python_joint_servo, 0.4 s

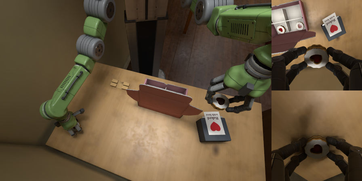R joints 28 15 28 45 25 -97 -31, 532 -458 819, 8 -12 -99, 85 53 0, 41, tips 19 -28 147, 18 29 146, -18 31 147, -18 -31 147. L joints 2 0 92 33 77 -160 -51, 552 188 1140, 12 -8 -99, 55 83 0, 41, tips 19 28 146, 18 -29 146, -18 -29 146, -18 28 146. Torso joints 790. Base. Camera 696 -75 1561, -44 -3 -90, 5 100 -6
right.servo_j([0.491, 0.254, 0.496, 0.790, 0.445, -1.690, -0.535])
right.gripper.move(0.041)
right.move_thumb(0.019, -0.028, 0.147)
right.move_index(0.018, 0.029, 0.146)
right.move_middle(-0.018, 0.031, 0.147)
right.move_ring(-0.018, -0.031, 0.147)
left.servo_j([0.028, -0.003, 1.600, 0.568, 1.335, -2.800, -0.896])
left.gripper.move(0.041)
left.move_thumb(0.019, 0.028, 0.146)
left.move_index(0.018, -0.029, 0.146)
left.move_middle(-0.018, -0.029, 0.146)
left.move_ring(-0.018, 0.028, 0.146)
torso.move(0.790)
base.move(0.000, 0.000, 0.000)

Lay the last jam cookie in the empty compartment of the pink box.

right.servo_j([0.491, 0.250, 0.503, 0.794, 0.449, -1.699, -0.531])
right.gripper.move(0.024)
right.move_thumb(0.018, -0.022, 0.145)
right.move_index(0.018, 0.022, 0.145)
right.move_middle(-0.018, 0.021, 0.145)
right.move_ring(-0.018, -0.021, 0.145)
left.gripper.move(0.026)
left.move_thumb(0.019, 0.022, 0.145)
left.move_index(0.019, -0.022, 0.145)
left.move_middle(-0.017, -0.022, 0.145)
left.move_ring(-0.017, 0.020, 0.144)
